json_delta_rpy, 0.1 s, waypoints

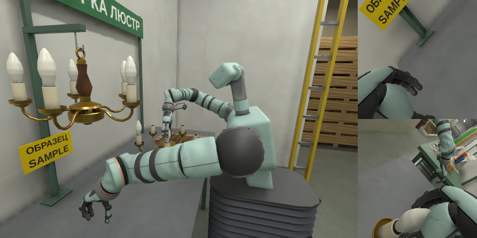R 433 42 212, 1 -1 -100, -2 100 -1, 40, tips 12 13 104, 20 66 105, 6 66 105. L 498 482 86, 0 -1 -100, -100 0 0, 45, tips 12 -10 104, 20 -68 105, 6 -68 105. Base. Camera 162 852 498, 25 -94 -24, -97 -26 2

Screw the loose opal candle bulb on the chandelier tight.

{"right": {"position": {"x": -0.6, "y": 1.0, "z": -1.3}, "rotation": {"roll": 0.0, "pitch": 0.6, "yaw": 24.5}, "grip": 0.38, "thumb": {"thumb_x": 0.0, "thumb_y": 5.0, "thumb_z": 0.0}, "index": {"index_x": 0.0, "index_y": -5.0, "index_z": 0.0}, "middle": {"middle_x": 0.0, "middle_y": -5.0, "middle_z": 0.0}}, "left": {"position": {"x": -0.3, "y": -0.1, "z": 0.1}, "rotation": {"roll": 0.0, "pitch": -0.9, "yaw": 0.2}, "grip": 0.55, "thumb": {"thumb_x": 0.1, "thumb_y": -0.6, "thumb_z": -0.1}, "index": {"index_x": 0.0, "index_y": -0.2, "index_z": 0.0}, "middle": {"middle_x": -0.1, "middle_y": 0.4, "middle_z": -0.1}}, "base": {"forward": 0.1, "left": 0.6, "turn_left": 0.0}}
